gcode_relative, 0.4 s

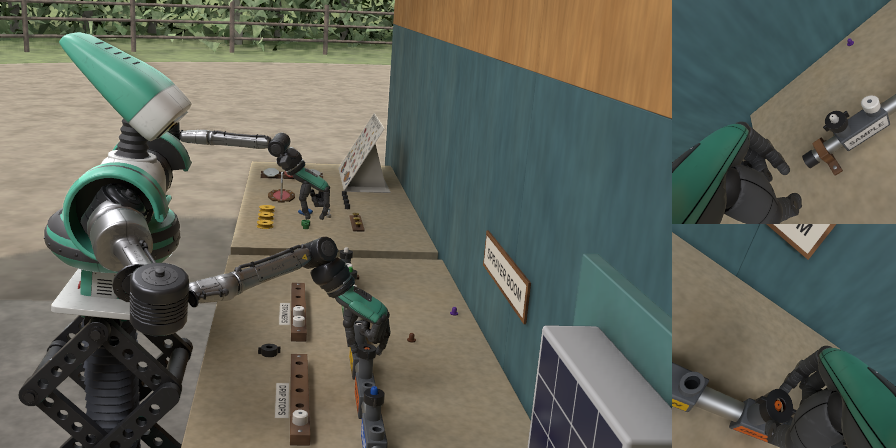R 529 -284 963, 0 0 -100, 99 -14 0, 18, tips 15 25 124, 16 70 125, 6 45 63, -10 42 56, -22 42 51. L 450 448 1027, 0 1 -100, -100 0 0, 12, tips 15 -28 125, 15 -66 126, 7 -44 74, -10 -40 66, -22 -39 60. Base. Camera 355 -1710 1632, 7 96 -28, 100 -6 4

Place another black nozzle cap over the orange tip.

T1 G91 G1 X0.2 Y-0.2 Z-7.9 A0.0 B0.0 C0.0 S2.4
T2 G91 G1 X0.0 Y0.0 Z0.0 A0.0 B0.0 C0.0 S12.7
